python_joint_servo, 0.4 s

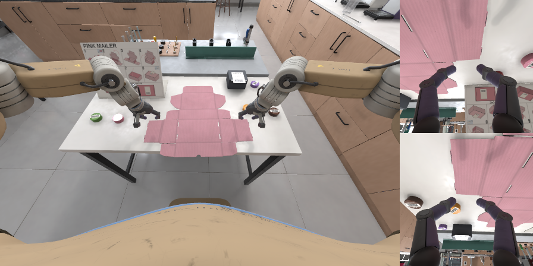R joints 90 28 -105 84 -62 -17 54, 520 -236 90, 36 0 -93, -1 100 0, 39, tips 0 -28 146, 0 28 147. L joints 90 28 -106 84 -62 -16 55, 521 244 90, 35 1 -94, -1 100 0, 40, tips 0 28 146, 0 -28 146. Torso joints 515. Base. Head 0 56. Camera 93 0 592, 56 0 -83, 0 -100 0
right.servo_j([1.564, 0.483, -1.833, 1.465, -1.087, -0.299, 0.945])
right.gripper.move(0.039)
right.move_thumb(0.000, -0.028, 0.146)
right.move_index(0.000, 0.028, 0.147)
left.servo_j([1.574, 0.496, -1.850, 1.465, -1.078, -0.288, 0.957])
left.gripper.move(0.040)
left.move_thumb(0.000, 0.028, 0.146)
left.move_index(0.000, -0.028, 0.146)
torso.move(0.515)
base.move(0.000, 0.000, 0.000)
head.move(0.002, 0.976)

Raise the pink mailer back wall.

right.servo_j([1.417, 0.295, -1.919, 0.978, -0.774, -0.235, 0.682])
right.gripper.move(0.040)
right.move_thumb(0.000, -0.029, 0.146)
left.servo_j([1.414, 0.313, -1.910, 0.976, -0.783, -0.248, 0.693])
left.move_thumb(0.000, 0.029, 0.146)
left.move_index(0.000, -0.028, 0.147)
torso.move(0.518)
head.move(0.002, 0.975)
